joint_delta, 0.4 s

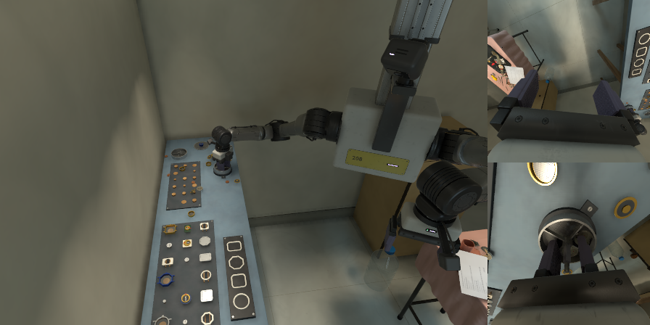R joints -50 29 71 113 59 -105 70, 46 -651 33, 0 0 -100, -96 28 0, 31. L joints 117 16 -100 71 -65 97 -125, 580 61 386, 0 0 -100, 0 -100 0, 94. Torso joints 339. Camera 1078 -129 914, -74 -30 -60, -36 93 -1

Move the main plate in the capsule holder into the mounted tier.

R496509517500511487501506
